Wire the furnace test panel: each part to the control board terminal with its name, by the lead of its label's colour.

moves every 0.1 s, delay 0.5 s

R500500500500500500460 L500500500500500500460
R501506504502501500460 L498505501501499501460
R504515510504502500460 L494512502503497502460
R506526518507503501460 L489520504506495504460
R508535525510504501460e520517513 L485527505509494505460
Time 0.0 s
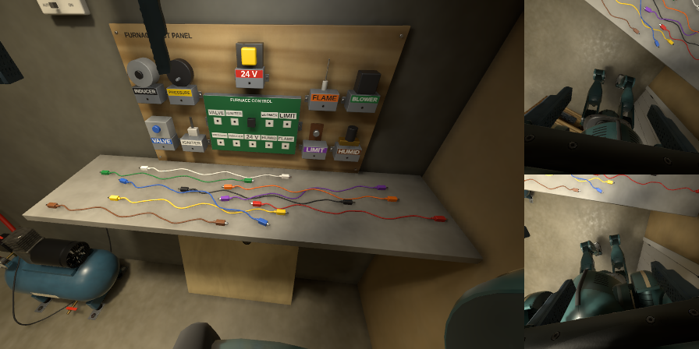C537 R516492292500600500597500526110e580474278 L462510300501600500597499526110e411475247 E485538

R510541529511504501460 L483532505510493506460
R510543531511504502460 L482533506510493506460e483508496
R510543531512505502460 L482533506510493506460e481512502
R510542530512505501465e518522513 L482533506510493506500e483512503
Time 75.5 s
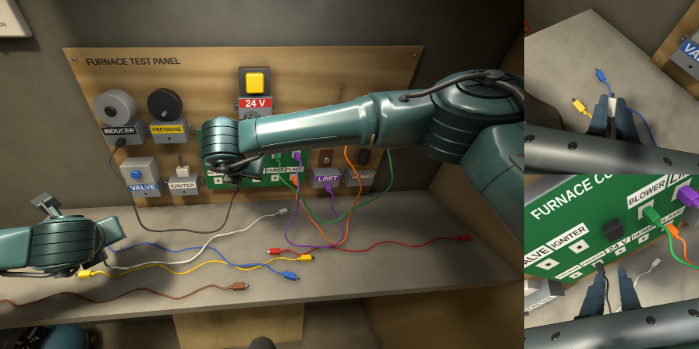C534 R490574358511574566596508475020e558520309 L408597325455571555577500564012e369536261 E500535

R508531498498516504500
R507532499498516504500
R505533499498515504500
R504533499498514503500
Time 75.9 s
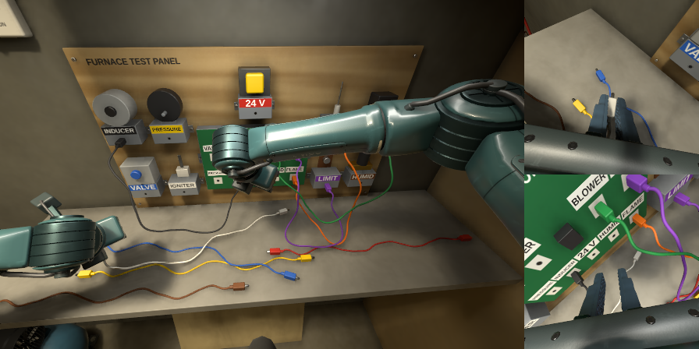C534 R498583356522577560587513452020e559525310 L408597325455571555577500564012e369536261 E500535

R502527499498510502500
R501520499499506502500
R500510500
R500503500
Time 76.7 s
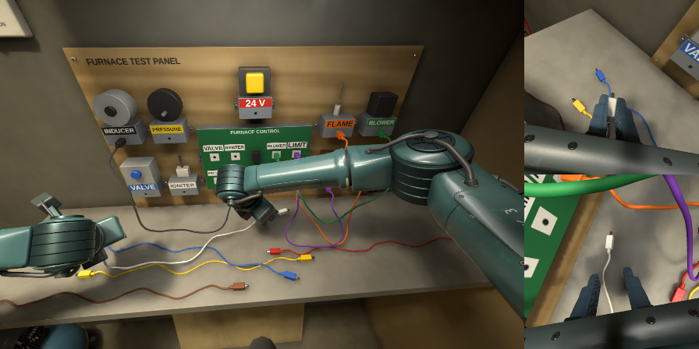C534 R502606356533582547564517425035e554539311 L408597325455571555577500564012e369536261 E500535

R507507504497495491500
R509508505497494490500
R513507509497495491500
R516506513498497493500
R519505518499498496500
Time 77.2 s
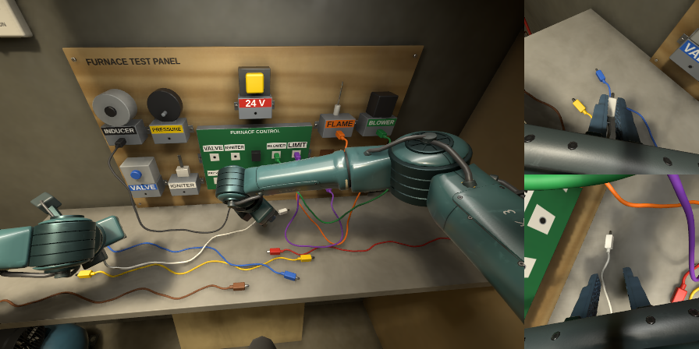C534 R503606356535581546566514426029e553540311 L408597325455571555577500564012e369536261 E500535

R520504521
R515506516
R507510508
R503512502
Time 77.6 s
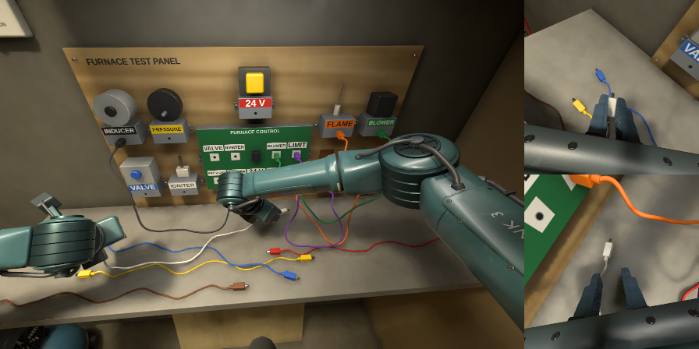C534 R508609359543578546572502430029e552541311 L408597325455571555577500564012e369536261 E500535

R501512500
R500508500
hold
hold
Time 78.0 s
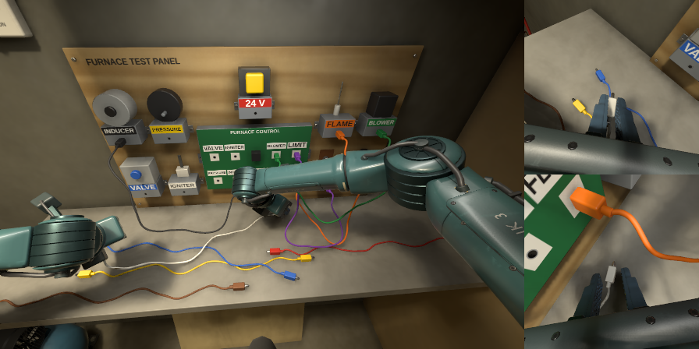C534 R514612366544578546573499431029e554542311 L408597325455571555577500564012e369536261 E500535

R499501500500500500471
hold
hold
hold
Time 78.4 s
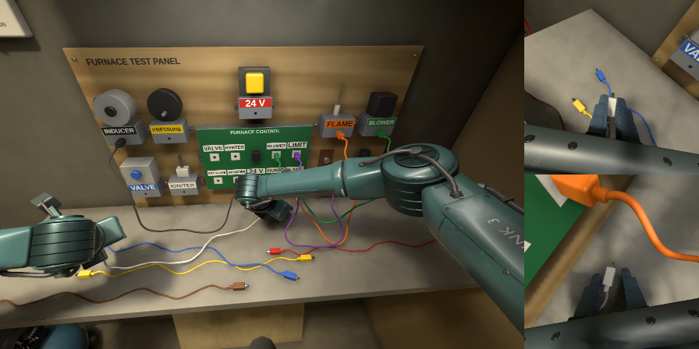C534 R515616367544577546573499431029e554544311 L408597325455571555577500564012e369536261 E500535

hold
hold
hold
hold
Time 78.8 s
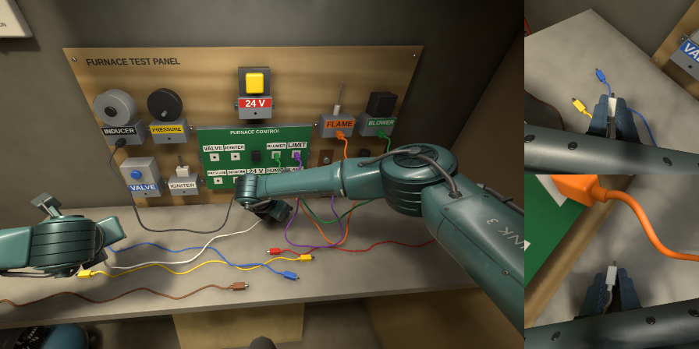C534 R515616367544577546573499431013e554544311 L408597325455571555577500564012e369536261 E500535

R493497493 L501497500
R485491485 L502494499
R479484479 L502491498
R477480474500499500500 L503488498
R479476473500497500500 L505486499
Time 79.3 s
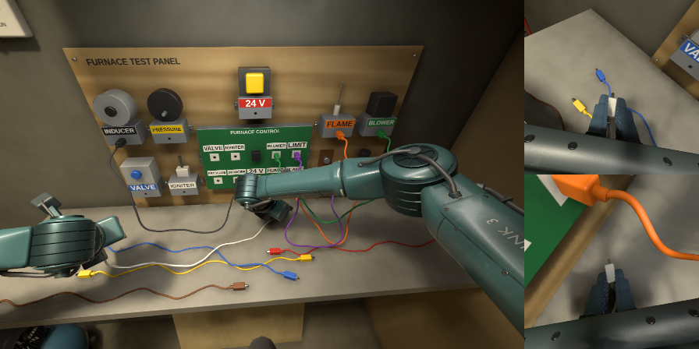C534 R515616367544577546573499431012e554544311 L408597325455571555577500564012e369536261 E500535

R482471474500495500500 L507484499
R486469477500495500500 L507478499500501500500
R489469481500494500500 L506470500500503500500
R492471489500492500500 L506461502499507500500
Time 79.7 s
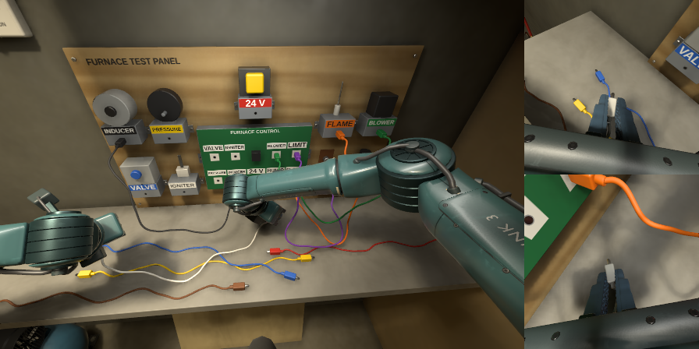C534 R507610358544577546573500432012e551541311 L409593324455571555577500564012e369535261 E500535

R494472496500491500500 L507453504499511500500
R494472499500490500500 L510450506499514500500e497487486
R494472499500489500500 L514452509499515500500
R493472499500488500500 L522457515499517500500
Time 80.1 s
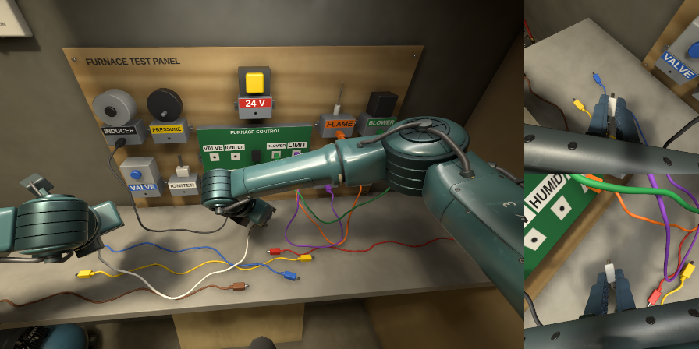C534 R500597348539577550579500438012e550532311 L411583324456571556578500562012e369532260 E500535

R491473498500487501500 L530466520499518499500
R489473499500487501500 L537481524499517499500
R489474501501486500500 L542497526500516500500
R488477503501486500500 L541515526500515500500e516490528
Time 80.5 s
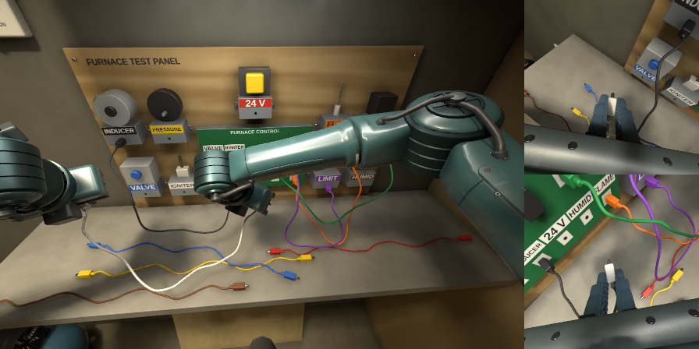C534 R498585346531577555587500451012e554524310 L416562326468572562589500545012e368527255 E500535

R487479506500487500500 L535530523500513500500
R486485511500487500500 L525540518500507500500
R486492516501487500500 L517547514500503499500
R487500520501488500500 L511550513
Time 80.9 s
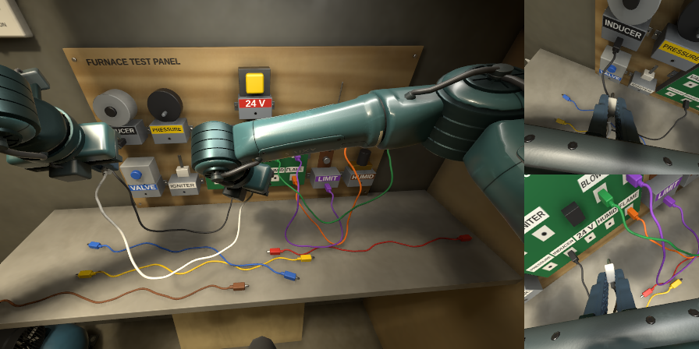C534 R493573346519577560595500470012e557518308 L432553336485573567598500521012e374520265 E500535

R488506522500489500500 L506550513
R490509522500490501500 L502546515e509515516
R493510520500492501500 L500540516
R496508516500494500500 L499529515
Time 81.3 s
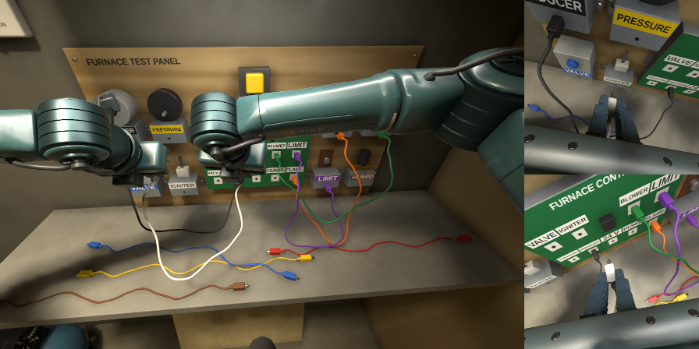C534 R487566350507577563599500489012e558516307 L444569345494573568600500509012e379522276 E500535

R497506510 L499520511
R498503505501499500500 L499509506
L500502502
hold
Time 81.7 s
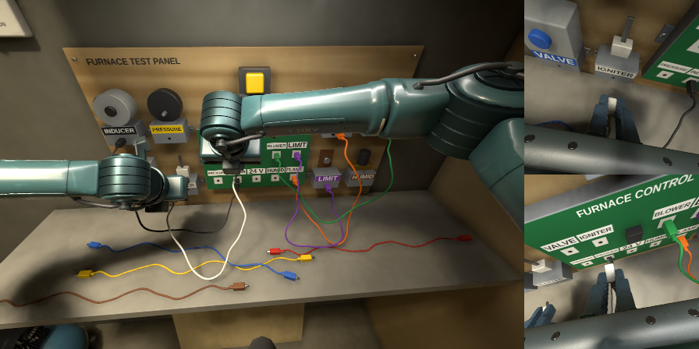C534 R483570360497578563600501504012e558520308 L445589352494573568600500509012e383529283 E500535

hold
hold
R500498505499500500500 L499499506501500501500
R499498510498500499500 L498499512
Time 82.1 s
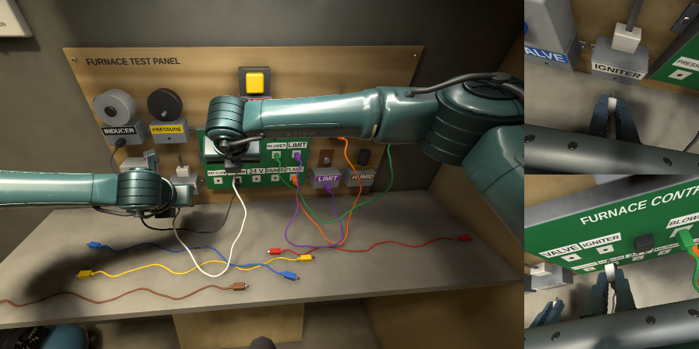C534 R482571363495577563600500507012e558521309 L445594355494573568600500509012e384531285 E500535

R499500511 L498500513
R499501510 L499501510
R499501510 L499501509
R500502512 L499501511
R500502515 L499500513
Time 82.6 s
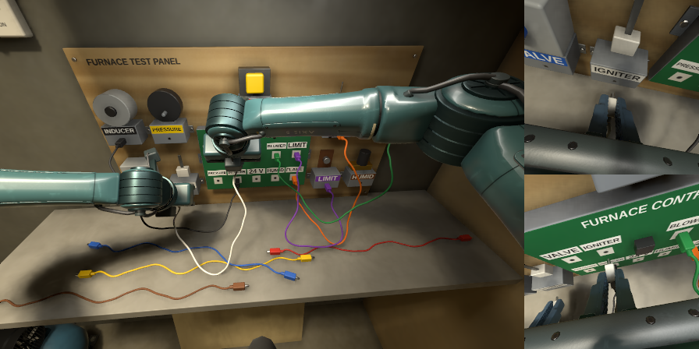C534 R482571365495578562600500507012e557522309 L445594357494572569600500509012e385531286 E500535

R500502518 L499500513
R500502515 L499500511
L499500509502500500500
hold
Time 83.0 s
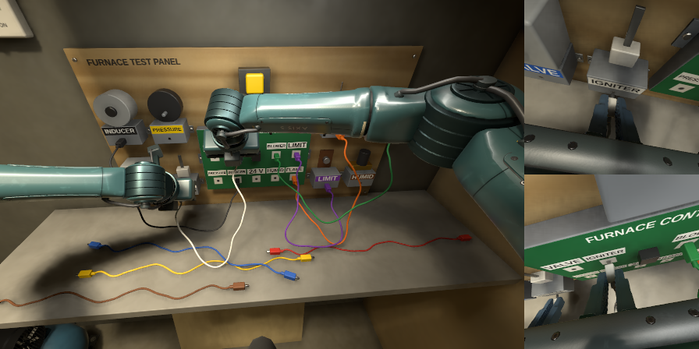C534 R481571368496579561600500508012e555522310 L444594362494572569600500509012e386532288 E500535

hold
hold
R500502516 L499500512
R500502518 L498500515
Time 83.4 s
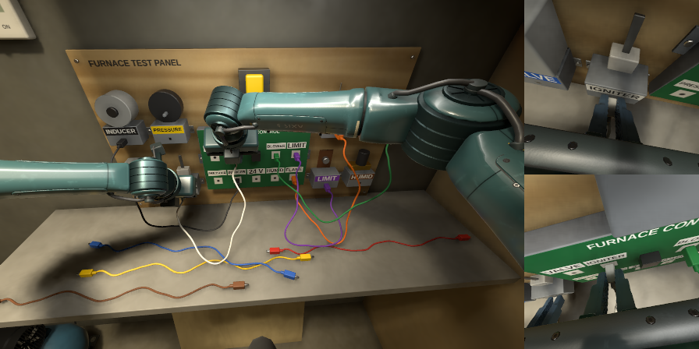C534 R481571370496579561600499507012e553523311 L444594364493573568600501509012e387532289 E500535

R500502519 L498500518
R500502521 L498500520
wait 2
L498500514
L499500508
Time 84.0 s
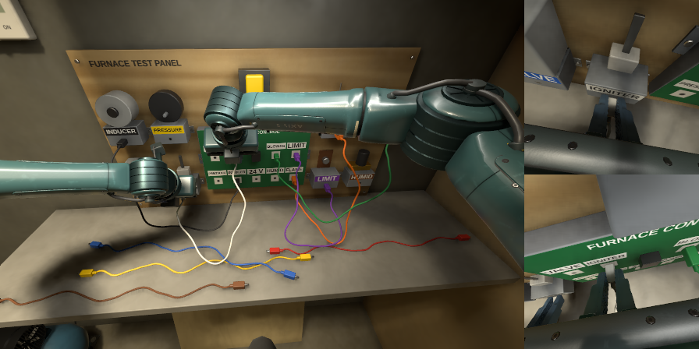C534 R481571370496580560600499507012e553523311 L444594365494573568600501509012e387532290 E500535

L499500504
L500501500502500500510
L500501500501500500508
L500501500
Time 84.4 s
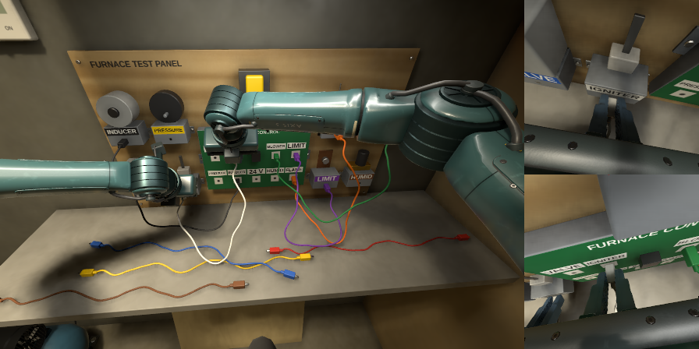C534 R481571371496580560600499507012e553523311 L444594365494574567600501509012e387532291 E500535

hold
hold
hold
hold
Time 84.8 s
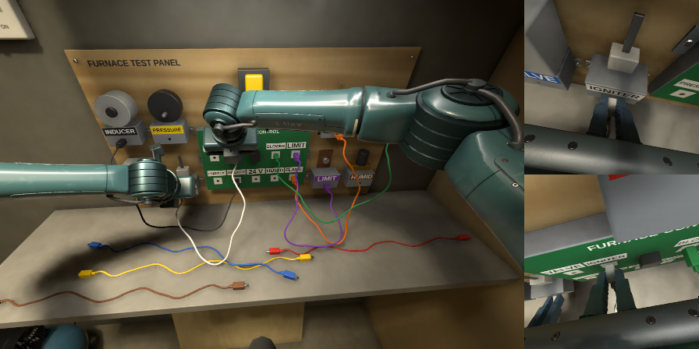C534 R480571370496581559600499508012e553523311 L444594363493572569600501509019e386532289 E500535

hold
L498505505
L498507506
L498507506
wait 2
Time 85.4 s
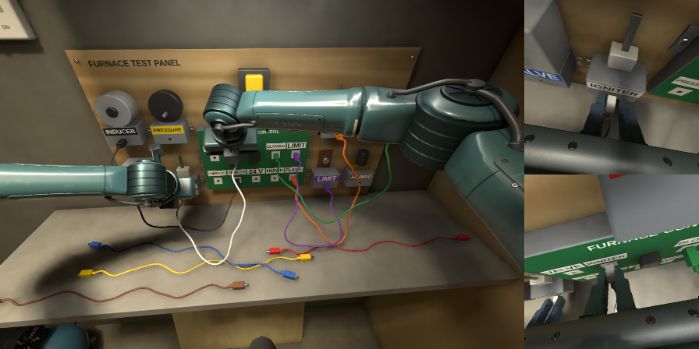C534 R480571370496581559600499508012e553523311 L444593363493571570600501509020e386532289 E500535

hold
L500503500
L500503497499500499480e499495498
L499503498e499496498
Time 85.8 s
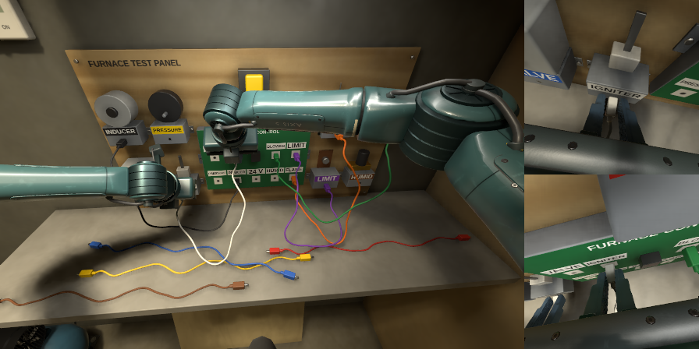C534 R480571370496581559600499508012e553523311 L444594364493571570600501509020e386533289 E500535

L499503502
hold
hold
hold
L499503505
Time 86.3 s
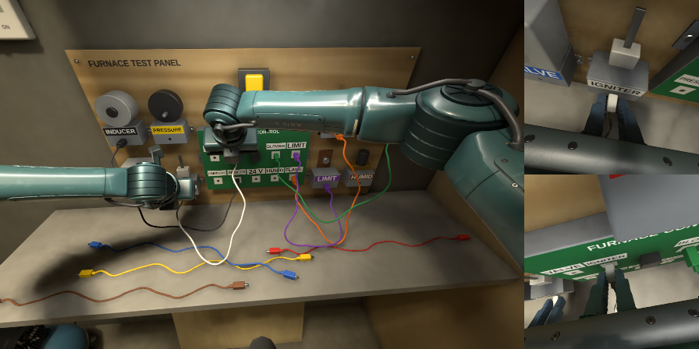C534 R480571370496581559600499508012e553523311 L444594362494572569600500509013e386531289 E500535

L498503508
L498503510
L498503513
L498504514
L497504516
hold
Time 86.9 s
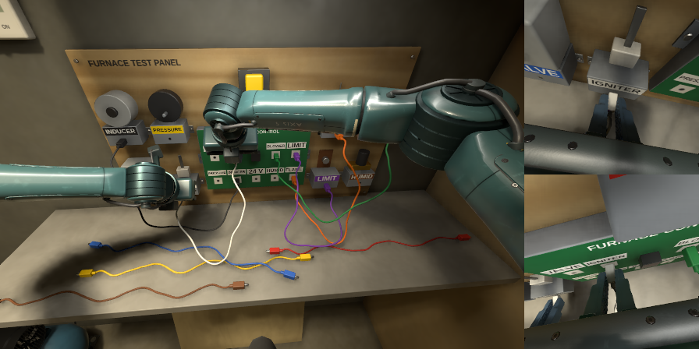C534 R481571370496581559600499508012e553523311 L444594363494572569600500509012e386531289 E500535

hold
R501502514 L497504512
R501502508 L498504508
R502502502 L498504505
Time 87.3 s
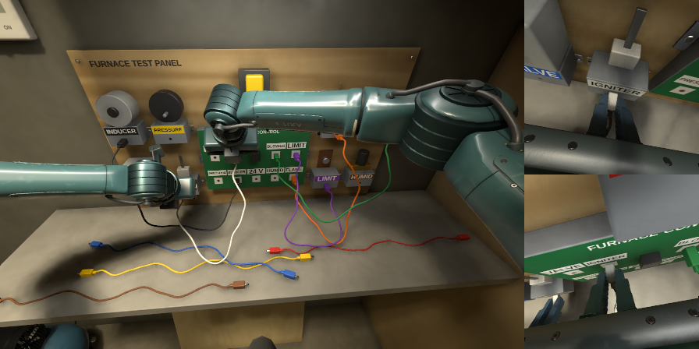C534 R481571371496580559600499508012e553524311 L444594363494573568600500509012e387531290 E500535

R502502498 L498504503
R502502498 L498503502
hold
R502501498
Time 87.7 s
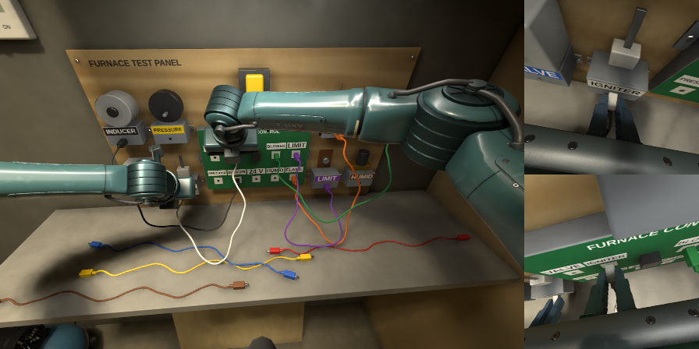C534 R481571369496579561600499508012e554523310 L444594362494573569600500509012e386531288 E500535

hold
R500500500500500500500 L500500500500500500500
hold
hold
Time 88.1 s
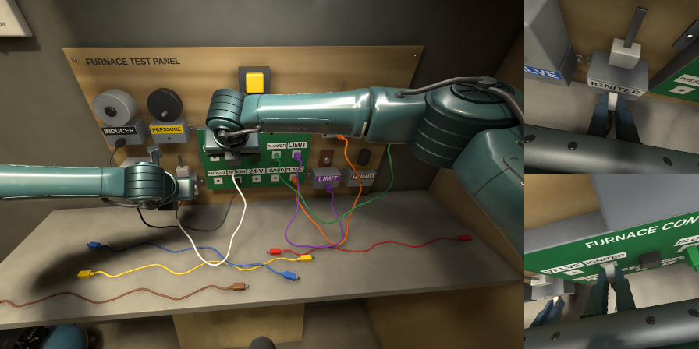C534 R481571368495578563600500508012e555522309 L444594361494572569600500509012e386531287 E500535

hold
R500500500500500500510 L500500500500500500510
R500500500500500500508 L500500500500500500508
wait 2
R500500499 L500500499
R502496493499502500500 L500497492
R504490485499505500500 L501492484500499501500
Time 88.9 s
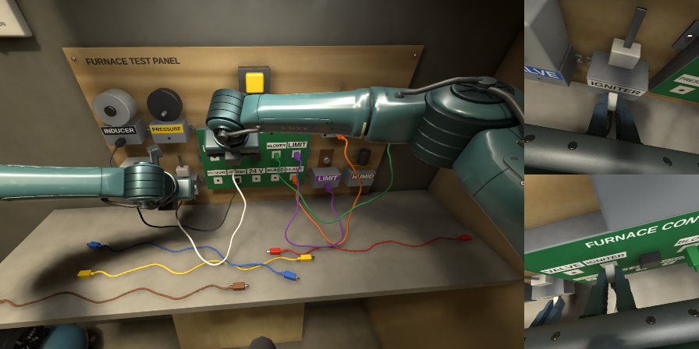C534 R481571369495578563600500508020e555522309 L444594361494572569600500508020e386531287 E500535

R505481478500509500500 L500481475500498500500
R507474474500513499500 L500470468500498500500
R509474471499516499500 L497464467500494500500
R511478470499518500500 L494462469500489499500
R514483470500519500500 L490463472501487499500
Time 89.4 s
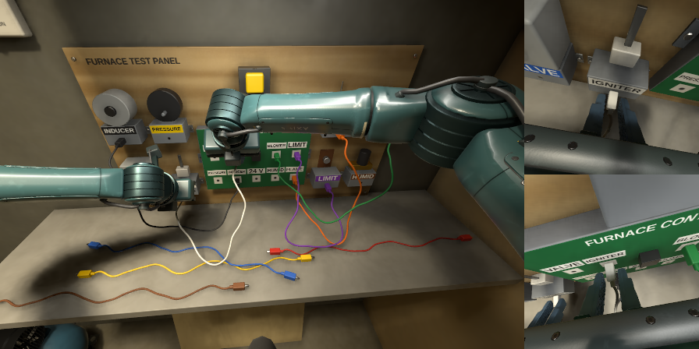C534 R482569366496578562600500506020e556521309 L444593359494572569600500509020e385531285 E500535

R515489469500519499500 L486464475501486500500e497482489
R515495468499518499500 L481467477501485500500e496483487
R515500469499518500500e495483492 L477471479500485499500
R515505470500518500500e493476487 L471477482500484499500
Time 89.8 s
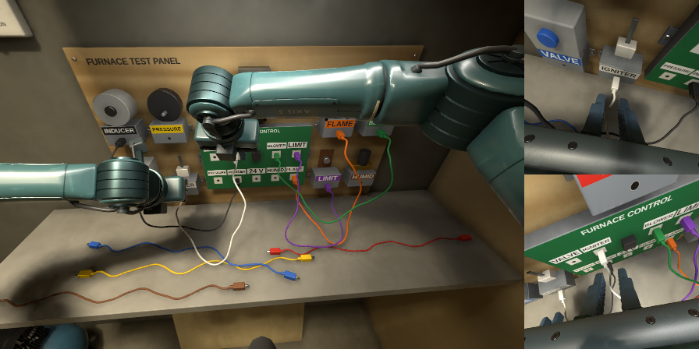C534 R485559355509578561599500485020e554512306 L444580346489572569599500516020e381525279 E500535

R514509470499518499500e491476486 L466482484501484499500
R514513472499519500500e490481488 L463488487501484499500
R514515473499519500500e490486490 L461493490501485500500
R514518474499518500500e489489491 L460500492501485500500
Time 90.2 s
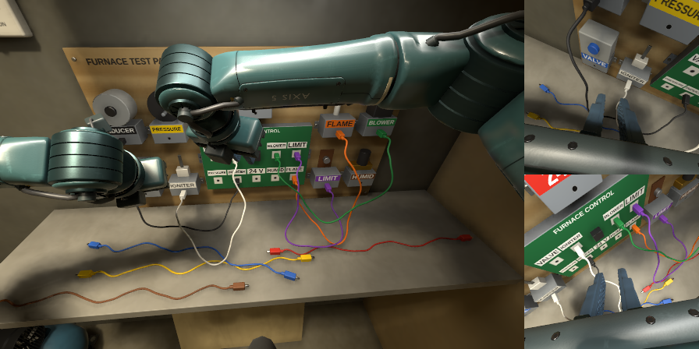C534 R492555341526578556591499458020e552506303 L437565334476571566593498536020e378519273 E500535

R512519476499518499507e490496496 L461506493501485500505
R511521477499519499500e491504502 L462512494501485500500
R511524479499519500500e493509505 L463518496501485499500
R511527480500518500500 L467525497501485499500
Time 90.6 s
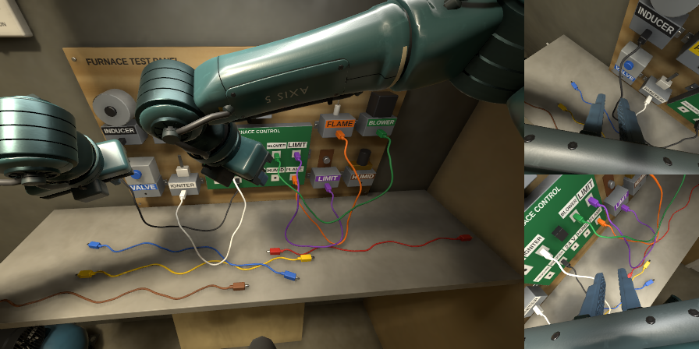C534 R498559328541578547576500434020e549498298 L422558328462571560582496557020e373521264 E500535

R510528481500518500500 L472530497501485500500
R509530483499518500500 L478536499501486500500
R508532484499519500500 L483541500501487500500
R507535486499519500500 L488545500501488500500
